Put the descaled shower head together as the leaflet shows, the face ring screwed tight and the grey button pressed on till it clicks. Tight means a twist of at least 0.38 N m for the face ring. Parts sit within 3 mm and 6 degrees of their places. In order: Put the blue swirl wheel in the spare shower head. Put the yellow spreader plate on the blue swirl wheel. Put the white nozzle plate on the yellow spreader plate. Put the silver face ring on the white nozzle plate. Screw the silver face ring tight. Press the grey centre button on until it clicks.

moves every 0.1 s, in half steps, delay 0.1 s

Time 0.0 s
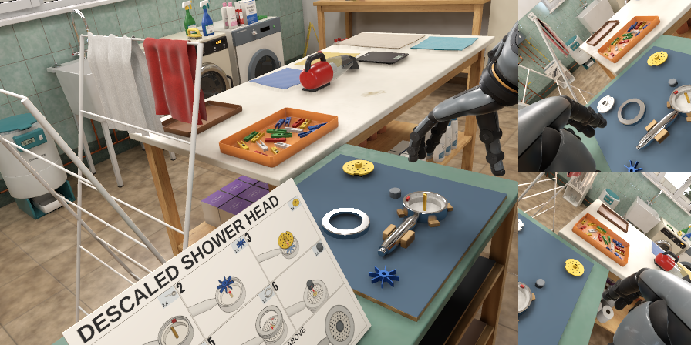C528 R629583485500600500435500576096t517487622i529606624m506607625r482607621e723557510 L570589413500600500566500425096t517513622i529394623m506393625r482393621e603593322

hold
B505500500
B518500500
B533500500
B544500500
B547500500
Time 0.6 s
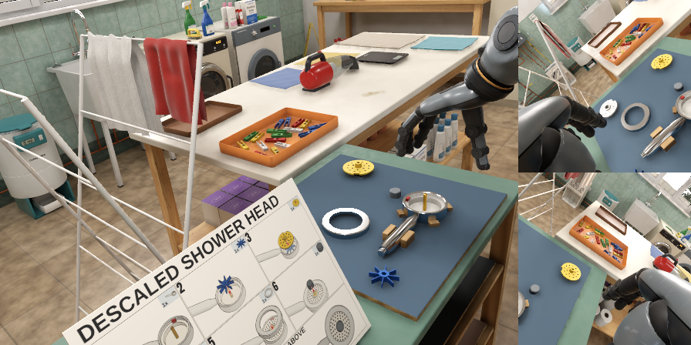C528 R619583497500600500435500576096t517487622i529606624m506607625r482607621e714557520 L560589425500600500566500425096t517513622i529394623m506393625r482393621e595593332

B541500500
B527500500
B511500500
hold
hold
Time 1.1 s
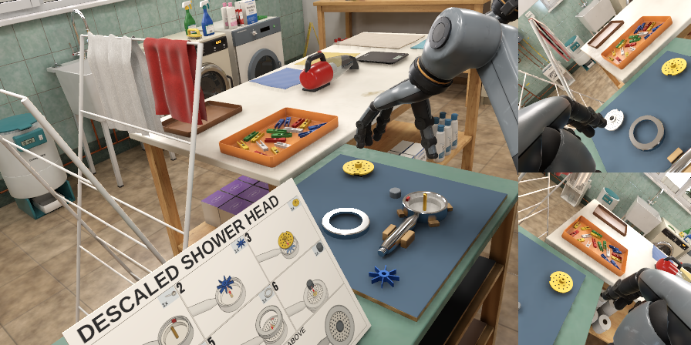C528 R613583504500600500435500576096t517487622i529606623m506607625r482607621e706557529 L554589432500600500566500425096t517513622i529394623m506393625r482393621e587593341

hold
hold
hold
hold
hold
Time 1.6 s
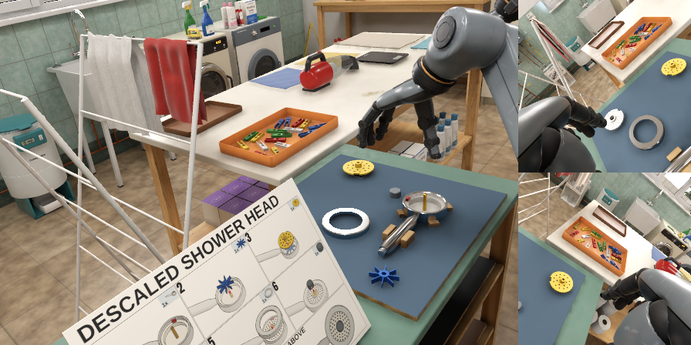C528 R612583504500600500435500576096t517487622i529606623m506607625r482607621e706557529 L554589433500600500566500425096t517513622i529394623m506393625r482393621e587593341

hold
hold
hold
Lm500508500r500502501
Lm500530495r502525501
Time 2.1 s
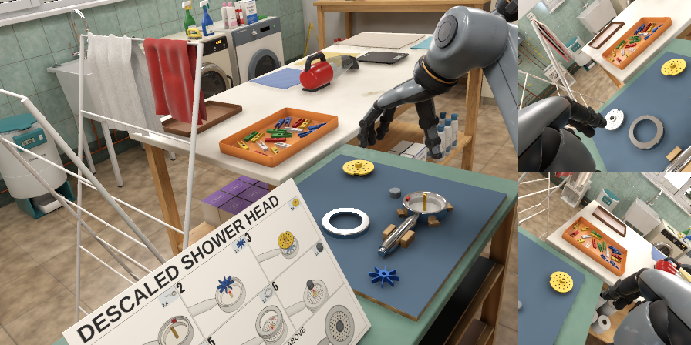C528 R612583504500600500435500576096t517487622i529606623m506607625r482607621e706557529 L554589432500600500566500425096t517513622i529394623m506395625r482393621e587593341

Li500501500m500552475r505554485
Lm500550455r504558459
Lm500529459r502536448
Lm500509477
hold
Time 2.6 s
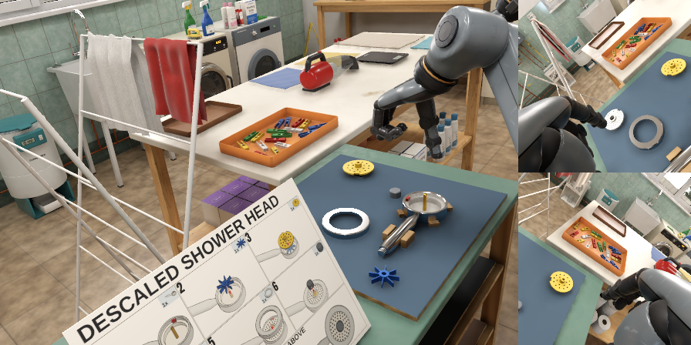C528 R612583504500600500435500576096t517487622i529606623m506607625r482607621e706557529 L554589432500600500566500425071t517513622i529395624m506456576r487459570e587593341

Lm500500498r500500495
L499504498t500497501i499508502r500500498
L491518488500494500500t500492502i499514502
L480534478501490502500t500488502i499515501
L474554472501486502500t500489501i499511500
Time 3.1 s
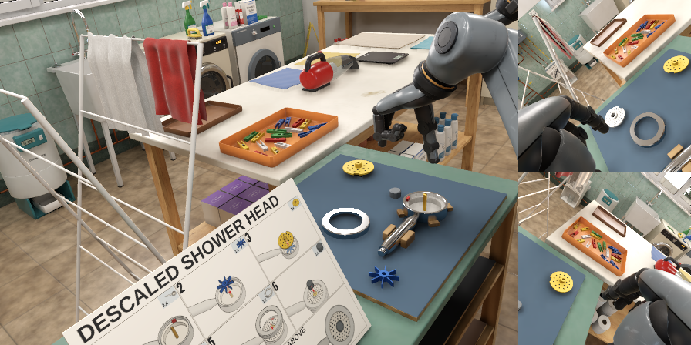C528 R612583504500600500435500576096t517487622i529606623m506607625r482607621e706557529 L551595429499600501569501428053t517503624i527410625m506456575r487460567e589597340

L472570468501484502500t500489500i499510500
L475582469501484502500t500491500i500504500
L480588476501484502500t500491500i500504500
L484592483500486500500t500499500i500503500
L490594487500488500500t500490500i499514499m500500497r500500498
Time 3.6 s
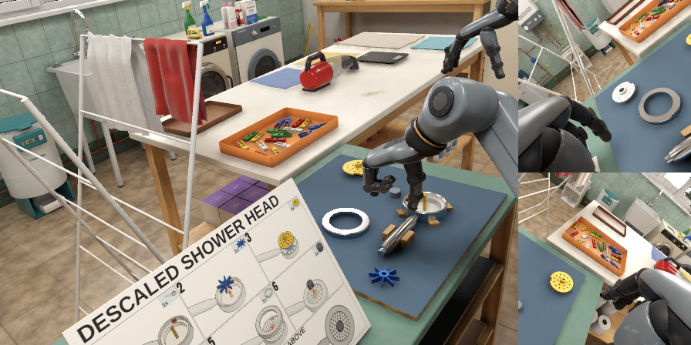C528 R612583504500600500435500576096t517487622i529606623m506607625r482607621e706557529 L545616423499600501579502438038t517491624i527418625m506456575r487460567e600610334

L491594488501490502500t500499500i500501500m500500499r500501500e541524479
L492592490501492502500t500499500m500500501
L495586493501494502500t500501499r500500501
L499578496500496500500m500500501
L499564498500498500500
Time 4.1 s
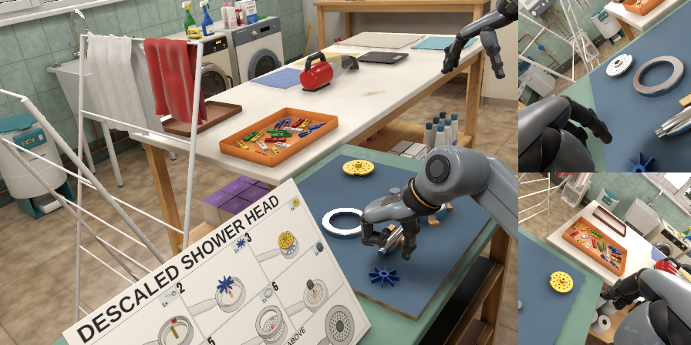C528 R612583504500600500435500576096t517487622i529606623m506607625r482607621e706557529 L544640420498600501583502444034t517488623i527419625m506456575r487460567e609616330

L499548498
L500524500
hold
hold
hold
L501502502
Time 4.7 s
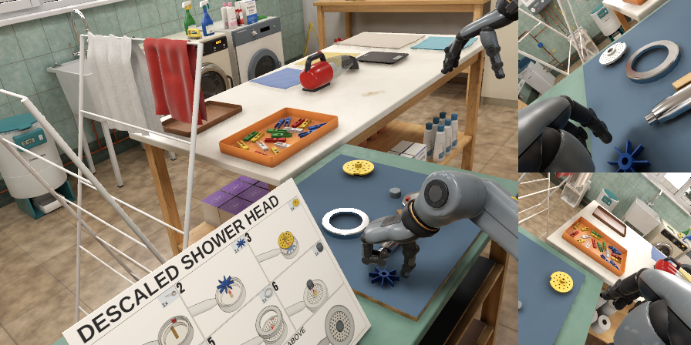C528 R612583504500600500435500576096t517487622i529606623m506607625r482607621e706557529 L543647420498600501583503444034t517488623i527419625m506456575r487460567e611618330

L502506506
L501506508500498500500
L499506509
L501508508
L503508507
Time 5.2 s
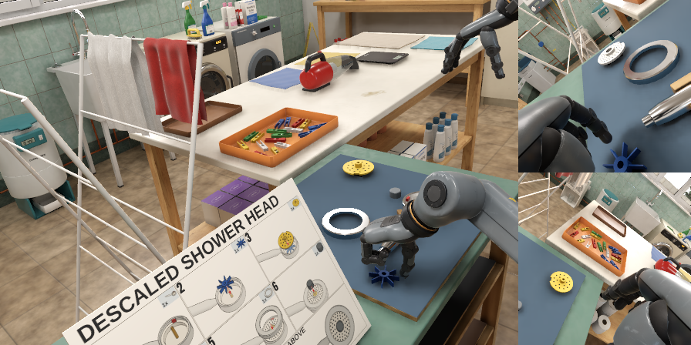C528 R612583504500600500435500576096t517487622i529606623m506607625r482607621e706557529 L544649423498600501583502445034t517488623i527419625m506456575r487460567e610618331

L500508506
L500510504
L501510502
L500510500
L500510500
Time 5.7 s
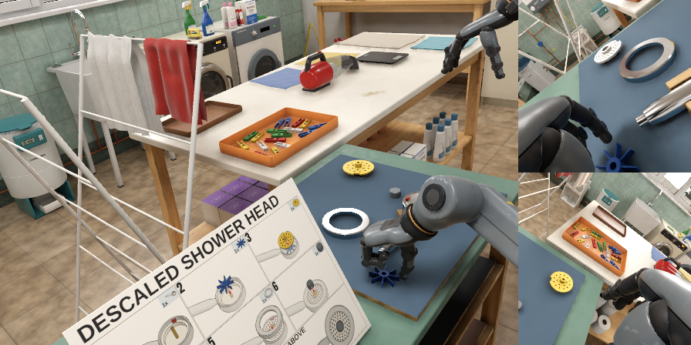C528 R612583504500600500435500576096t517487622i529606623m506607625r482607621e706557529 L544651423498600501583502445034t517488623i527419625m506456575r487460567e610619332

L502510499
L502510499
L500510500
L500510500
L500510500
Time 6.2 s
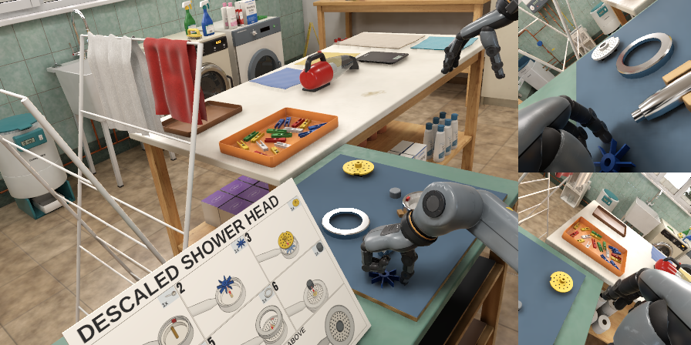C528 R612583504500600500435500576096t517487622i529606623m506607625r482607621e706557529 L544654423498600501583503445034t517488623i527419625m506456575r487460567e611620332

L500500500
hold
hold
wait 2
Lt500500501
Lt500499501
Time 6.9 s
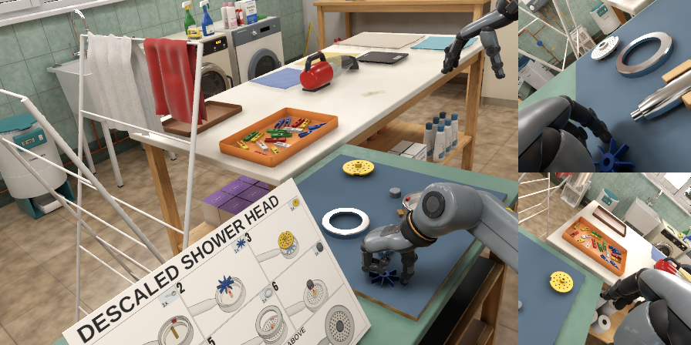C528 R612583504500600500435500576096t517487622i529606623m506607625r482607621e706557529 L544654423498600501583502445034t517488624i527419625m506456575r487460567e611620332

L497500499t500495500i500505499
L496500500t500496500i500505500
L494500502t500496500i500505500
Lt500496500i500505500
L500500500i500505500
Lt500496500i500505500
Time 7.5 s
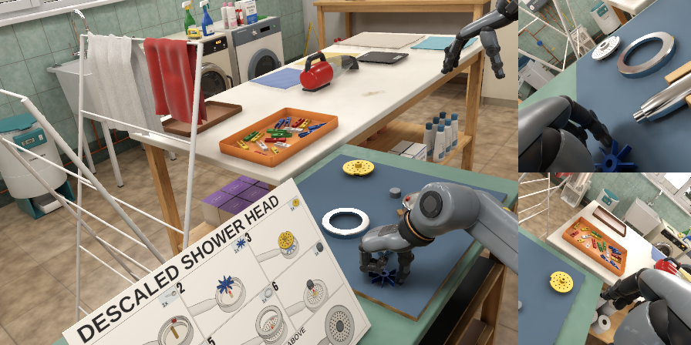C528 R612583504500600500435500576096t517487622i529606623m506607625r482607621e706557529 L543654423498600501583502445025t517483624i526427625m506456575r487460567e610620332

L500502500t500496500i500505500
Lt500495500i500505500
Lt500495500i500505500
L500504500t500494500i500505500
Lt500494500i500506500
